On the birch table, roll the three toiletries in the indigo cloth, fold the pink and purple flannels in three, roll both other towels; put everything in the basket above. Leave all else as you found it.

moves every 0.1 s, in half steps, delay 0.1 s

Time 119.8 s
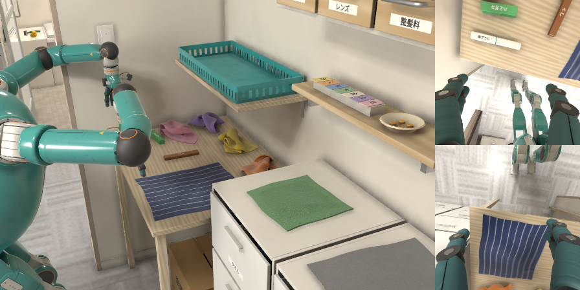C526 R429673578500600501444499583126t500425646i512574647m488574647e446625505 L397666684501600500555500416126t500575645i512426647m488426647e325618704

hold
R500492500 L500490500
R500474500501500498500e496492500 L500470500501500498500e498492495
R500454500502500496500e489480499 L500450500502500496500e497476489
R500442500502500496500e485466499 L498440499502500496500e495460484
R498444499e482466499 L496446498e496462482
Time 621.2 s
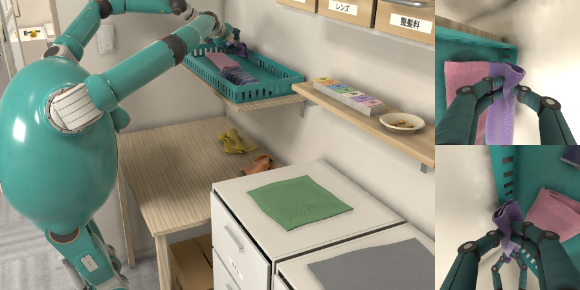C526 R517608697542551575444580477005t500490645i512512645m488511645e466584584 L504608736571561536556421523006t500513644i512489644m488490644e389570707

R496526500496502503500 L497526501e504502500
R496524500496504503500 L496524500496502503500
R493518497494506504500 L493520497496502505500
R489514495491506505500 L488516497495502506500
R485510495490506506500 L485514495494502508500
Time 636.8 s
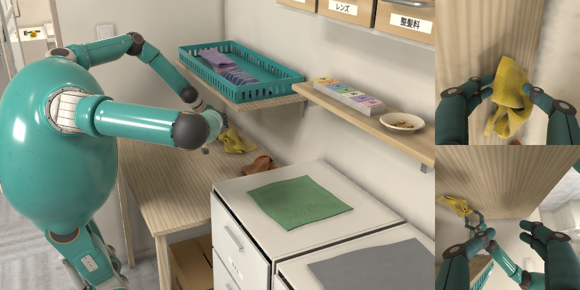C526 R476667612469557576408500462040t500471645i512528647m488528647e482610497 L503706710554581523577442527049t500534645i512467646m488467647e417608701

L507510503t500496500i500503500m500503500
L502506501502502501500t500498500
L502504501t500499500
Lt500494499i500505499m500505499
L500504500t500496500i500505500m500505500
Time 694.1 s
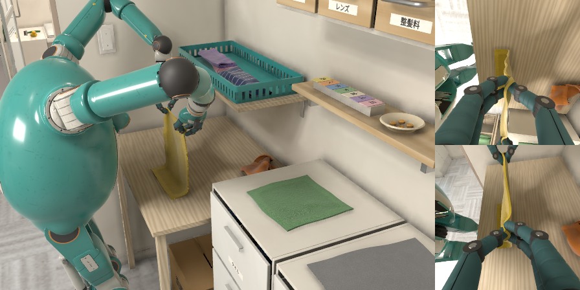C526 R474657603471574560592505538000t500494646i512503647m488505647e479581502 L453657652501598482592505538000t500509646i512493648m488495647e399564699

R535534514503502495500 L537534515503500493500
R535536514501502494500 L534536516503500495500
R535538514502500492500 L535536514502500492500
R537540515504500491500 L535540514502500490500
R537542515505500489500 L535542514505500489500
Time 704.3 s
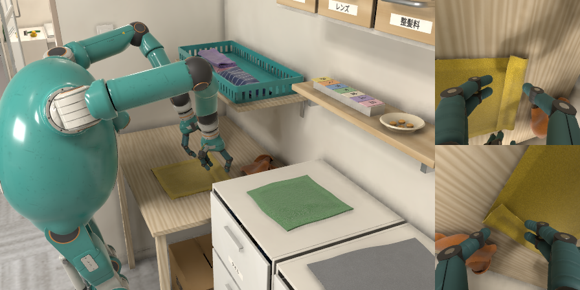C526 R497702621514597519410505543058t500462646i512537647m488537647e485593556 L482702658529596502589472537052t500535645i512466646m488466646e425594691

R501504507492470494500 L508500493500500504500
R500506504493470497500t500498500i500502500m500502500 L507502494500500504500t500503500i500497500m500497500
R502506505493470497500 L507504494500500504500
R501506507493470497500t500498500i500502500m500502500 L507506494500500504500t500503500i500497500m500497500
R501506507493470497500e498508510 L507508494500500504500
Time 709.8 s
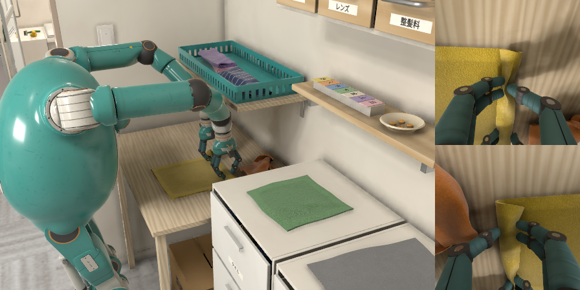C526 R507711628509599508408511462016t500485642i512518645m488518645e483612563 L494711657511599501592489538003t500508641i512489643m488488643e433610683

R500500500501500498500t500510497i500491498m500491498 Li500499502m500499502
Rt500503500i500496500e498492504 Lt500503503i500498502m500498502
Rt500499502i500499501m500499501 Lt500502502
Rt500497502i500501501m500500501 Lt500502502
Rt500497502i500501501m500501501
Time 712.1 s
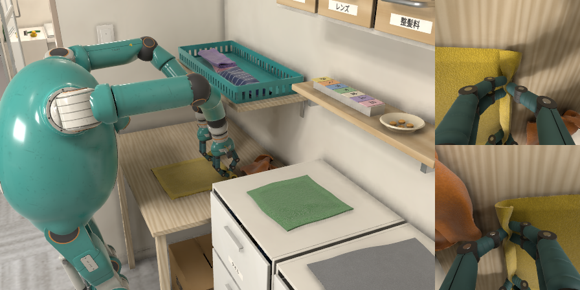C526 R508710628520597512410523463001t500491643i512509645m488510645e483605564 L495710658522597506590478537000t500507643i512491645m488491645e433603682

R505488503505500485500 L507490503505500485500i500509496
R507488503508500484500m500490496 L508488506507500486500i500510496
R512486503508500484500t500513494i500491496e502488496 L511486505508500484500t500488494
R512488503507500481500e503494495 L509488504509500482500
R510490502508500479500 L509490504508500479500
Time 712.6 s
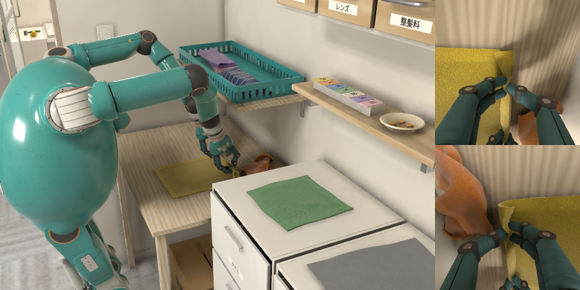C526 R510707629534592518415539465001t500491644i512509645m488509645e482601564 L498706659537592512586462535000t500507644i512492645m488492645e433599681

R509490504508500479500 L511490505508498479500
R507492503507500481500 L507492503509498480500e497506505
R504496502507500481500 L504496502509500480500e497510507
R501500498509500480500 L500500500508500479500
R495504497510500478500 L495504497508500479500
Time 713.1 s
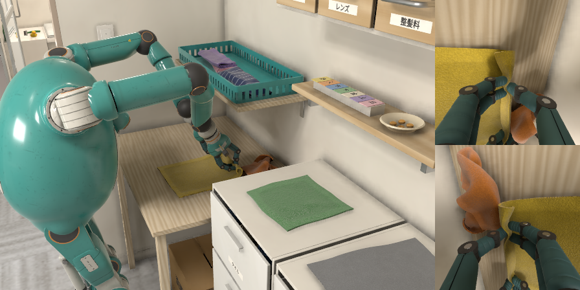C526 R512704630551582525424556468001t500491644i512509645m488509645e482601565 L500704660553582519576443531000t500507644i512492645m488492645e432602684

R493506497508500477500 L492506498509500480500
R490508498508500479500 L490508498509500480500
R490510498 L489510495504500486500
R489512495502500496500 L491512496m500509497
R493510497 L493510497
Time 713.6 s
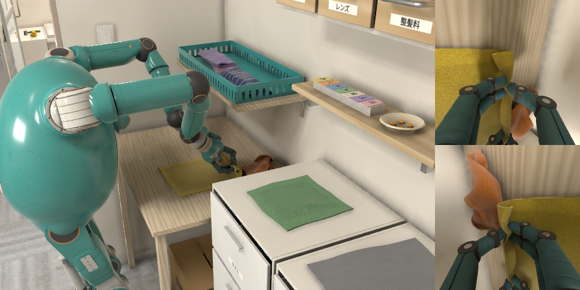C526 R510706629563572530433569473000t500491644i512508645m488509645e483607564 L498706659565572523567431528000t500508644i512492645m488492645e430609686

R495512497i500491497 L495510497
hold
hold
Rm500490496 L500500500
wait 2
R498494499502500496500 L500496500502500496500
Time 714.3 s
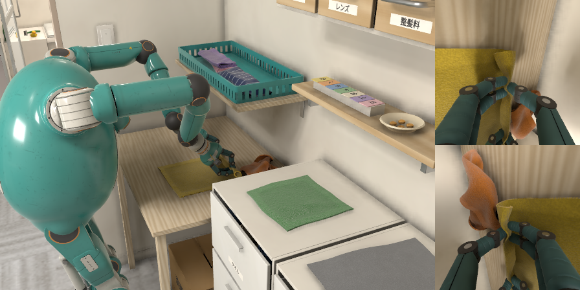C526 R509708629563572530434570473000t500491645i512508645m488509645e483608565 L497707658565572523567431528000t500508644i512492645m488493645e430610686

R498488499503500493500 L498490499503500493500e501496498
R498484499503500493500t500514493 L498484499504500491500
R500482500504500491500 L500480500504500491500
R499482497503500488500 L497482501504500491500
R495484497503500488500 L493484497505500489500e503494495
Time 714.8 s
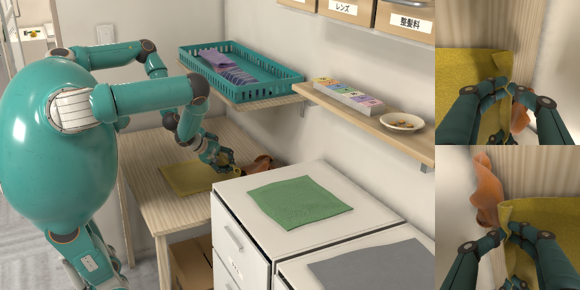C526 R509703629569565532440576475000t500491645i512508645m488509645e483607564 L497703658571566526561425525000t500508644i512492645m488493645e430609687

R495486497506500487500 L490490489503500488500e529468454
R493490497505500489500 L494488495506500487500e545442419
R495496496503500493500 L499490502e532458438
R500496500 Le509482476
R499500502
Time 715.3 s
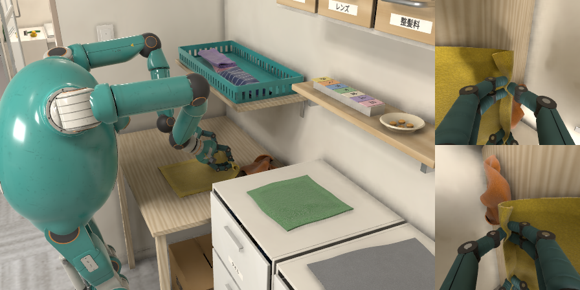C526 R508701628573558535446581478000t500491645i512508645m488508645e483608565 L496700658576559528555419522000t500508644i512492645m488493645e436601675

L499500502500500500500
L500502500
hold
hold
hold
R500504500501500498500 L498506499501500498500e510496478
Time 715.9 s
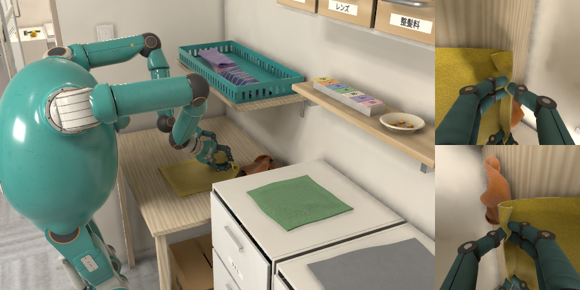C526 R508701628573558535446581478000t500491645i512508645m488508645e483608565 L496701658576559528555419522000t500508644i512492645m488493645e436601675

R498508499502500496500 L498510499502500496500e519492456
R496514498502500496500 L497512496502500496500e521494446
R496514498502500496500 L496512498502500496500e519496447
R493514497500500500500 L494512499500500500500
R493510497498500504500 L493508497498500504500
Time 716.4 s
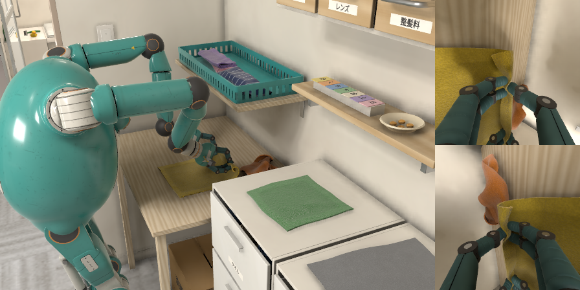C526 R507704628575556535448583479000t500491645i512508645m488508645e482612566 L495704657577557528553418521000t500508644i512492645m488493645e441600663

R491508496497500505500 L488510497497498505500e495504515
R489510495497500507500 L486512496497498507500e494508522
R489510495495500511500 L488510497495500511500e492500521
R489510495493500514500 L491510496495502515500e492492521
R491508496492500516500 L493506497494500517500e491490520
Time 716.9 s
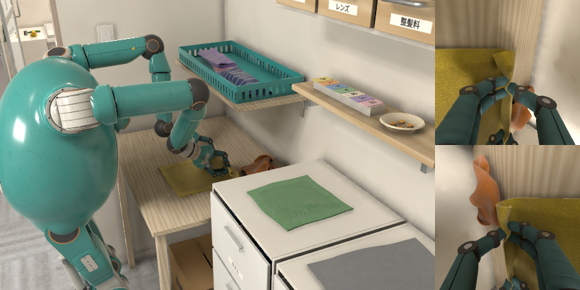C526 R504706627570563533442578476000t500491645i512508645m488508645e483610565 L492706657573563526559423524000t500508644i512492645m488493645e439600668

R492508498494500517500 L493508497492500516500e492490516
R497500501498500510500 L496502498496500509500e495492511
R498502499498500504500 Le498498504
hold
hold
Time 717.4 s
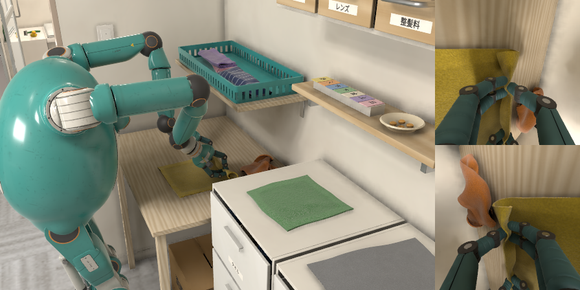C526 R503708626564571530435571473000t500491645i512508645m488508645e483608564 L490708656566571524566429527000t500508644i512492645m488493645e438599670

hold
R498500499497500507500 L499500502497500507500t500488494i500508497m500508497
R498500499494500513500t500513494i500492497m500491497 L498500499494500513500t500489495i500507497m500507497e494486513
R499498497495500515500t500509496i500495498m500494498 L496498498495500515500t500493496i500505498m500504498
R495502497494500517500t500501499i500501500m500499500 L493502497494500517500t500500499i500499500m500499500e493488510
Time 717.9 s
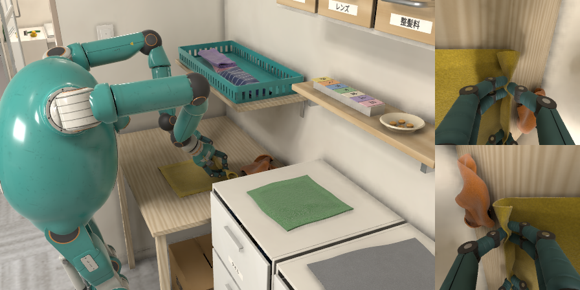C526 R502708626561574529432567472000t500491645i512508645m488509645e483607564 L490707656563574522569433528000t500508644i512492645m488493645e438597671

R495498497492500516500t500496501i500504501m500503501 L495500497492500516500t500505501i500496501m500496501e491488514
R493500497492500516500t500494501i500506501m500505501 L494500499492500516500t500507501i500494501m500493501
R493504497494500517500t500494501m500505501 L492502498494500517500t500507502i500494502e496488503
R495500497495500515500t500495500i500505500m500505500 L495500497495500515500t500505501i500495501m500495501e496490505
R493500497493502514500t500498500i500502500m500503500 L493502497493500514500
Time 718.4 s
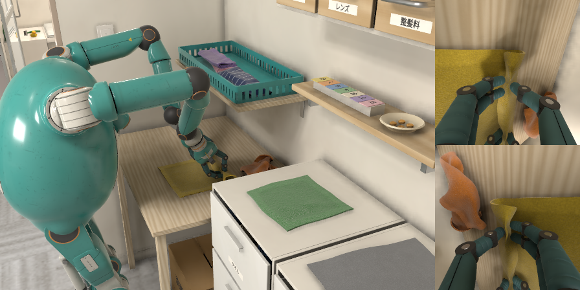C526 R500709625547585524421552467012t500485646i512514646m488513647e483601563 L488708655549585517579448532011t500515645i512486647m488487646e436593673

R493502497493500514500t500498500i500502500m500503500 L493502497493500514500t500502500i500498500m500497500e500488496
R492502498493500514500e497486507 L493502497493500514500m500498500e501490494
R493502497495500515500i500502500e497486507 L493502497493500514500t500502500i500499500e501490494
R490502498497500512500 L491500496495500511500t500501500e499494497
R489500495497500507500t500499500 L489500495497500507500t500501500i500499500m500499500e498498504
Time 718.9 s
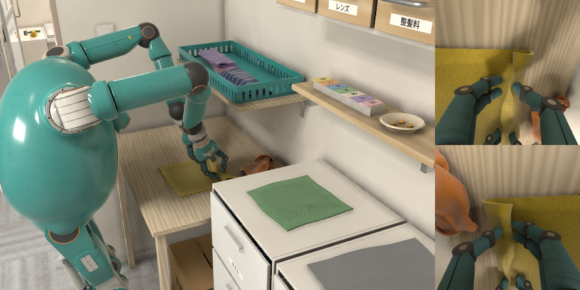C526 R498709624535592519415539465017t500482646i512516646m488517647e482598564 L486709654537592512585461535017t500518646i512484647m488484647e436590672

R488500497497500507500 L489502495497500507500e497502507
R489502495497500507500m500501500 L488502497499500506500t500501500i500499500m500499500e498504510
R493500497497500505500 L492500498499500506500e496502509
R493502497497500505500 L493502497497500505500e498504508
L499498497e497500505
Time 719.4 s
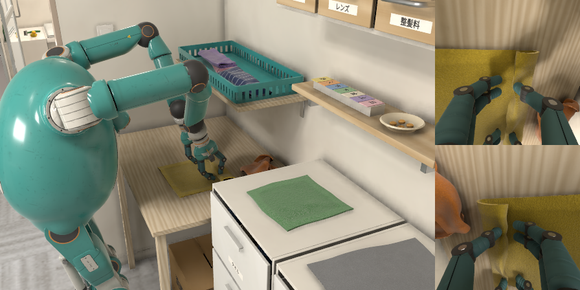C526 R495710623529594516413533464018t500482646i512517646m488517647e482598564 L483709653532594510587467536019t500519646i512483647m488483647e435591674

L498500499499500502500
hold
hold
hold
R500500500502500496500t500497500i500503501m500502500 L500500500503500495500t500502500i500498500m500498500
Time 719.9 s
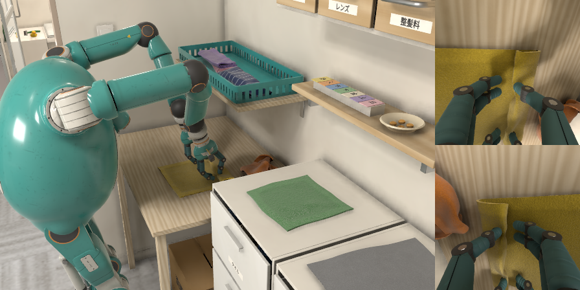C526 R495709623528595516412532464019t500482646i512517646m488518647e482598564 L482709653531595509588468536019t500519646i512483647m488483647e435591675

R500498500503500493500t500496500i500504501m500504500 L500500500504500491500t500504500i500496500m500496500e492514521
R500496500504500491500t500495500i500505501m500504500 L502498501505500489500e490518526
R504496502504500491500t500497500i500503500 L503496504505500489500t500503500i500497500m500497500
R504498502504500491500t500496500i500504500m500504500 L504496502503500488500t500503500i500497500m500497500e492516523
R502498501502500492500 L504498502502500490500t500503500i500496500m500496500e491520524
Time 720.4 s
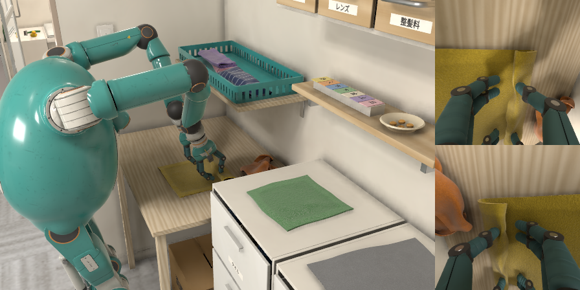C526 R495709623534592518415538465027t500477646i512521647m488521647e482597564 L483708653538592512585460535026t500522646i512479647m488479647e433594679

R504498502499500497500t500494500i500506500m500506500 L507500503502500496500t500504500i500495500m500495500e493514514
R507498503498500504500t500497500i500503500m500503500 L509498504498500504500m500497500e496504505
R510500502498500508500t500493500i500507500m500507500 L509500504496500509500t500506500i500494500m500494500e499502502
R512502503498500510500t500498500i500503500m500503500 L512502503498500510500t500503500i500497500m500497500e501504503
R513500506496500509500t500493500i500508500m500508500 L514500504497500507500t500507500i500494500m500493500e501504503
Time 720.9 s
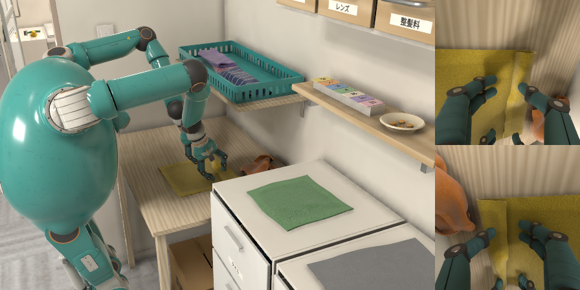C526 R497709623533593518414538465041t500470646i512528647m488528647e482598564 L485708654537592512585461535039t500528646i512473647m488473647e432597682

R511498505497500507500t500498500i500503500m500503500 L514498507497500507500t500503500i500497500m500497500e499502502
R511500505497500507500t500492500i500509500m500509500 L513500506496500509500t500507500i500493500m500493500
R512502503496500509500t500497500i500503500m500503500 L512502503496500509500t500503500i500497500m500497500
R509504504495500511500t500493500i500507500m500507500 L511504505496500514500t500505500i500494500m500494500
R511504505496500514500t500497499i500503499m500502499e503514499 L513504506495500515500i500497500m500497500
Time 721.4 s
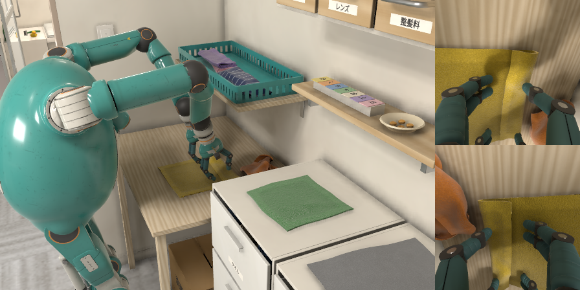C526 R500709625526596514412529463055t500464646i512535647m488536647e482599564 L489708655530595509588469536052t500535646i512466647m488466647e433598682

R511506505495500515500t500495500i500505500m500505500e504520497 L514504504493500514500t500504500i500496500m500496500
R509506504494500517500e504526495 L509506504492500516500t500503500i500497500m500497500e504518497
R508506502493500514500t500496500i500504500m500504500 L509506504492500516500t500503500m500497500
R507504503494500513500t500499500i500501500m500501500 L508506502493500514500t500500499i500500499m500500499
R505504503496500509500 L504504502496500509500t500499500i500501500m500501500
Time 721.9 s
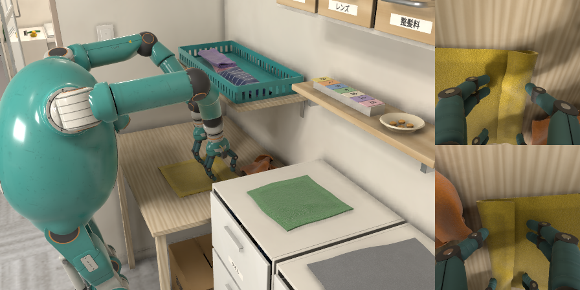C526 R502710626512599509408514462066t500458646i512541647m488541647e483606564 L491710656515599503591485538060t500539646i512462647m488462647e433604681

R505502503497500505500t500503500i500497500m500497500 L504502502498502504500t500497500i500502500m500503500
R504502502t500505499 L504500502499502502500t500496500i500503500m500503500
R504502502t500503500m500497500 L502502501t500497500i500503500m500503500
R505500503t500503500i500498500m500498500 Lt500496500i500503500m500503500
R505500503t500507499i500493499m500493499 L504500502t500491498i500507499m500507499
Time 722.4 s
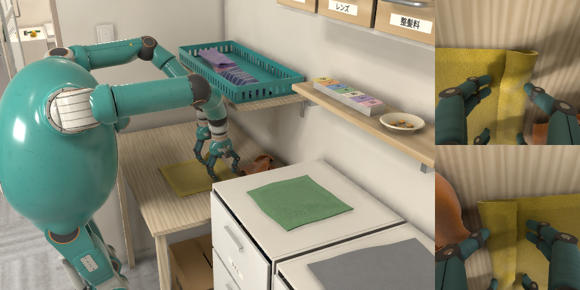C526 R504711626508599507408510462060t500461645i512539647m488538647e483608564 L492710657511599501592489537054t500536645i512465647m488465646e433605682

R505500503501500498500t500501500i500499500m500499500 L505500503501500498500t500498500i500501500m500501500
R505500503t500506499i500495499m500495499 Lt500494499i500505499m500505499
R505500503501500498500t500502501i500497500m500497500 L504500502501500498500t500500501i500502501m500502501
R505500503502500496500t500503500 L505500503t500496500i500504500m500503500
R505500503t500508499i500493499m500493499 L505500503501498498500t500499501
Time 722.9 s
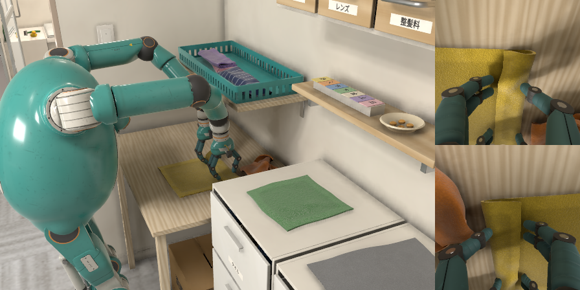C526 R505711627509599508408512462049t500467645i512533646m488533646e483609564 L493710657512599501592488537042t500530645i512470646m488470646e433606681

R508500502501500498500t500505500i500495500m500495500 L504502502t500497500i500503500m500502500
R506502501i500495500 L504502502501500498500t500492498i500506499m500507499
R505502503501500498500i500499500m500499500 L504500502t500497500i500504500m500504500
R504500502t500507498i500495499m500495499 L504500502501500498500i500501500m500501500
R504500502501500498500t500514496i500490498m500490498 L504500502t500494499i500505499m500504499
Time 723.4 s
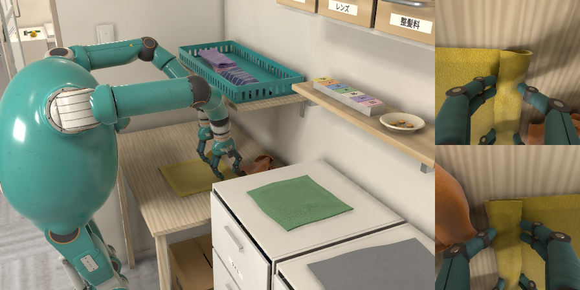C526 R507711628511599509408514462038t500472645i512528646m488528646e483609564 L494711658514599502592487538031t500524645i512476646m488475646e434606681

R504500502501500498500t500516495i500488497m500488497 L504500502501500498500t500487496i500510497m500509498
R504500502501500498500t500513497i500489498m500489498 Lt500484495i500512497m500512497
R503500499501500498500t500509498i500491498m500491498 L502500501501500498500t500488496i500511498m500511498
R502500501501500498500t500506499i500493499m500493499 Lt500492497i500508498m500508498
R500500500501500498500t500504500i500495500m500494500 L501500498501500498500t500497500i500505500m500505500
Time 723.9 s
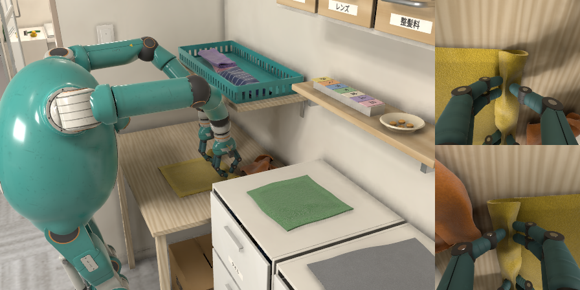C526 R507711628513599509409515462008t500489641i512515643m488515643e483609564 L495711658515599503591485538008t500510641i512486644m488485644e434606681

R500500500t500500501i500498501m500498501 Lt500501502i500501501m500501501
Rt500498502i500500501m500500501 L500500500t500503503i500499502m500498502
Rt500497502i500501501m500501501
Rt500497502i500502501m500502501 Lt500503502i500499501
Rt500497502 Li500499501
Rt500497502i500502502m500503502 Li500499501m500499501
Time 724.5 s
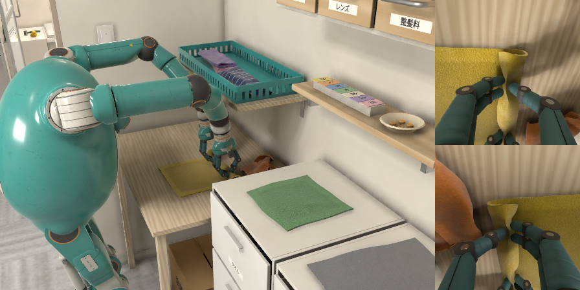C526 R508711628513599510409516462007t500489643i512513645m488513645e483609564 L495711658516599503591484538008t500512643i512488645m488486645e434605681

Ri500502501 Lt500509502i500493501m500494501
Rt500498501
Lm500495501
hold
hold
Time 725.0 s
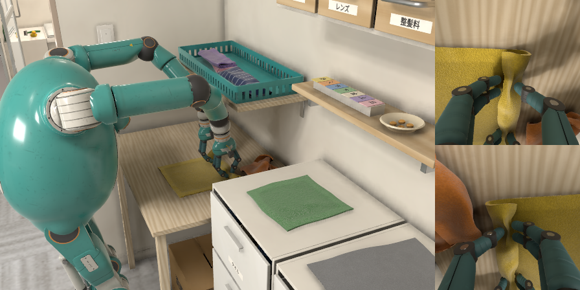C526 R508711628513599510409516462012t500486645i512515646m488515646e483609564 L495711658516599503591484538023t500521646i512481647m488480647e434605681

Lt500496500i500504500m500504500
R500500500501500498500t500502501i500497501m500496500 L500500500501500498500t500496499i500502499m500503499
Lt500497500i500503500m500503500
R500500500501500498500t500503500i500496500m500495500 Lt500495500i500505500m500505500
Ri500498499m500498499 L500500500501500498500i500504500
R500500500501500498500t500509497i500493498m500494498 Lt500495500i500504500m500505500
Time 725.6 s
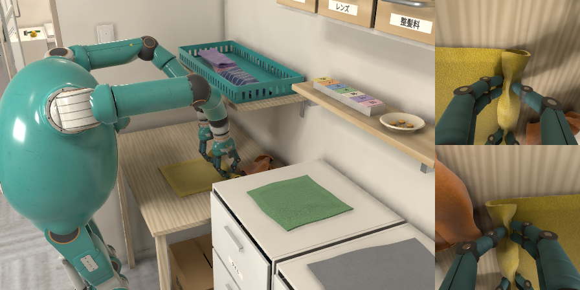C526 R508711628515598510409517463007t500488645i512512647m488511647e483608564 L495711658517599503591483538014t500516645i512485646m488485647e434605681

Rt500514494i500490496m500490496 L500500500501500498500t500495500i500505500m500505500
R500498500502500496500t500515493i500489496m500489496 L500500500502500496500t500495500m500505500
R500496500502500490500i500489496 L500496500504500491500t500495500i500504500m500505500
R500494500505500485500m500490496 L500494500508500484500t500495500i500505500m500505500
R500492500509500482500 L502490501509500482500t500494500i500505500m500506500e500476496
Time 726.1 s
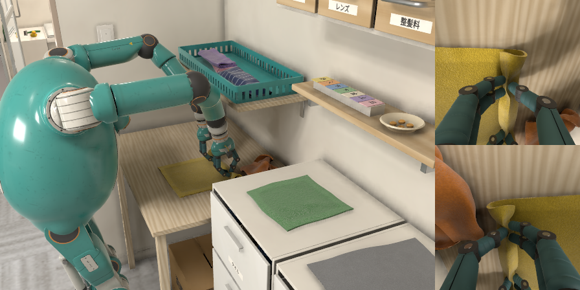C526 R508710628520597512410523463000t500492644i512509646m488508645e483606565 L496710658523597506590477537003t500510646i512489647m488490647e434603680

R502488501509500482500e498478499 L502488501506500483500t500493499i500506499m500507499e494488508
R504486502507500481500t500514493e499482497 L503486504507500481500t500498499i500507499m500508499e490496517
R504486500507500481500 L504486502509500482500i500508499m500504498e488504521
R502488501508500479500e501490498 L504488502509500480500
R502488501508500477500e506504487 L504488502508500477500t500494497i500504498m500505498
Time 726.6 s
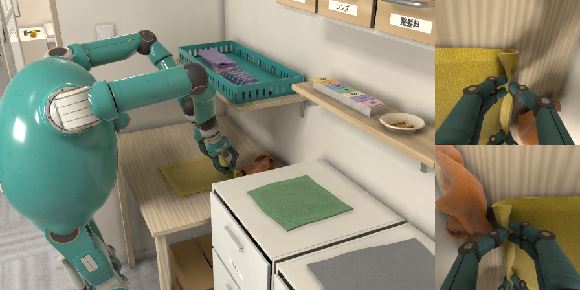C526 R509707628537591519416542465000t500492644i512509646m488508645e482600565 L497706658539591513584459535002t500512647i512493648m488493648e432600682

R502488501508500477500e506508487 L502488501508500477500t500487495i500507496m500510496
R504486502511500477500 L504486502511500477500t500481491i500511493m500514494
R502488501511500477500 L502490501511500477500t500478490i500514493m500516493
R502490501508500477500 L502490501509500476500
R502494501508500477500 L502492501509500476500
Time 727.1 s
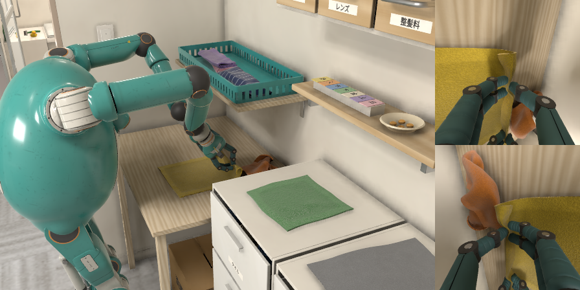C526 R510703629557577528429564471000t500492644i512509646m488508645e483602563 L498703659560577521571436529000t500511647i512493647m488494648e430604687

R500498500509500476500 L499498502509500476500
R500502500509500476500 L502500501510500478500e501526498
R500504500508500479500 L501504498509500480500e515510478
R500504500509500482500 L499510493507500481500e546470427
R500508500509500482500 L496514494506500483500e572440357
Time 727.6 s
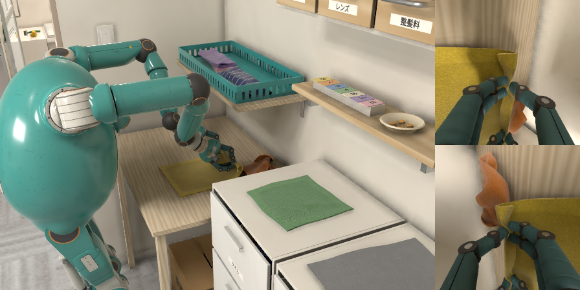C526 R510703629571563533442578476000t500492644i512508646m488508645e483607564 L498703659573563527558423524000t500511647i512494647m488494647e430609686

R503508499506500487500 L504502502506500487500t500479489e556448358
R501508498502500496500 L504500506
R497508501499500502500 L499508506499498502500
R495514502496500503500 L496514503497498505500e498510514
R498512499497500507500 L498510499498500508500e493506523
